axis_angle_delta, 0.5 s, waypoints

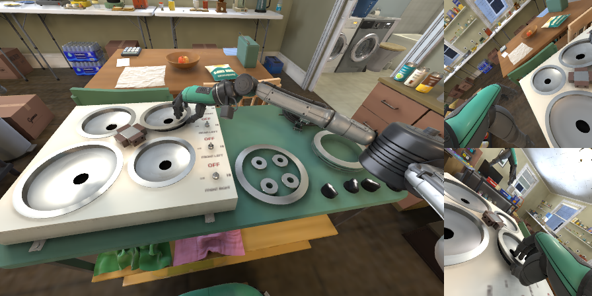R 623 18 884, 21 39 -90, 34 83 44, 16, tips 16 35 123, 20 67 125, 4 65 125, -12 69 121, -28 64 109. L 516 380 1024, 0 0 -100, -100 0 0, 96, tips 15 12 123, 21 -106 124, 4 -106 125, -13 -107 122, -28 -104 102. Base. Head -10 33. Camera 191 -15 1196, 67 -15 -73, -17 -98 4

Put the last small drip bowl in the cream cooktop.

right position: 0.0 -0.1 -0.2; rotation: -0.81 0.58 -0.02 0.1; gripper: 3.7; thumb: -0.3 -2.0 0.2; index: 0.1 0.1 0.0; middle: 0.0 0.1 0.0; ring: 0.0 -0.2 0.0; little: 0.0 0.5 0.0
left position: 0.0 0.0 0.0
